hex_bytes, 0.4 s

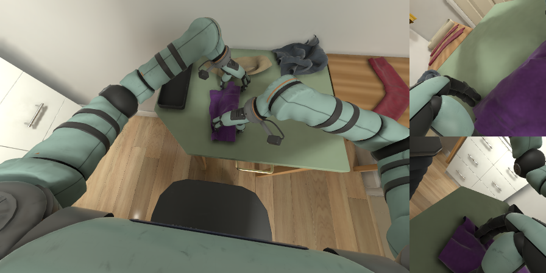R 61 423 172, 0 100 -1, -99 0 16, 59, tips 12 3 104, 18 75 105, 3 75 105. L 89 423 341, 1 100 -1, -100 1 10, 63, tips 13 -1 104, 18 -77 106, 3 -77 105. Base. Camera 1203, -4 94 33, 100 4 0

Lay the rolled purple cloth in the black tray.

7FC7FC84E800800800445800800800800800800800800800800803856800800800379800800800800800800800800800800800800
